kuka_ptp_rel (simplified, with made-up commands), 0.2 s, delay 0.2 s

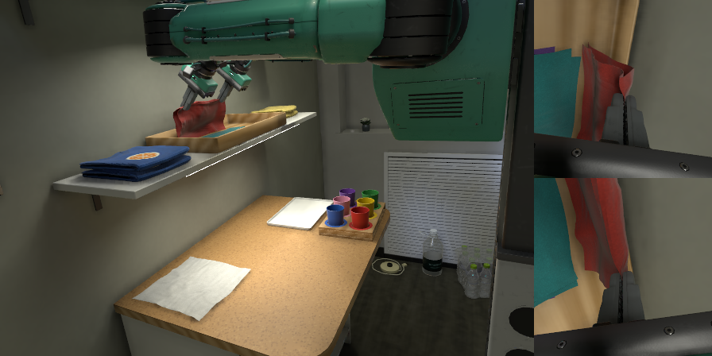R joints 89 40 -84 89 -123 67 -39, 793 -223 511, 66 3 -75, 75 4 66, 2. L joints 95 8 -93 73 55 -75 -17, 788 -33 512, 67 3 -75, 75 3 67, 2. Torso joints 833. Base. Camera -31 801 601, 52 -80 -30, -85 -52 -10

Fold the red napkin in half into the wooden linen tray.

R: PTP_REL {A1 -0.77, A2 1.05, A3 -0.26, A4 2.19, A5 -1.08, A6 0.01, A7 1.45}
R: GRIP(0.0)
L: PTP_REL {A1 -0.59, A2 0.47, A3 -0.35, A4 1.93, A5 -0.90, A6 -0.43, A7 1.60}
L: GRIP(0.0)
